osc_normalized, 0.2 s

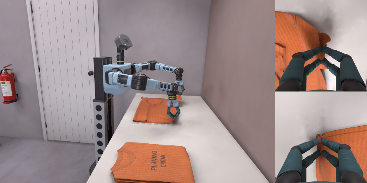R 521 -147 51, 13 -1 -99, -99 4 -13, 0, tips 18 -10 128, 19 5 127, -19 8 128, -19 -8 128. L 546 328 111, 9 -1 -100, 99 -13 9, 0, tips 18 11 129, 19 -4 127, -19 -7 128, -19 9 128. Base. Camera 552 -1387 544, -24 94 -24, 97 25 1

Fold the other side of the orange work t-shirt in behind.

[-0.003, 0.000, 0.001, 0.000, 0.000, 0.000, 1.00, 0.000, 0.000, 0.000, 0.000, 0.000, 0.000, 0.000, 0.000, 0.000, 0.000, 0.000, 0.000, -0.003, 0.003, 0.000, 0.001, -0.006, 0.006, 1.00, 0.000, 0.000, 0.000, 0.000, 0.000, 0.000, 0.000, 0.000, 0.000, 0.000, 0.000, 0.000, 0.000, 0.000, 0.000]
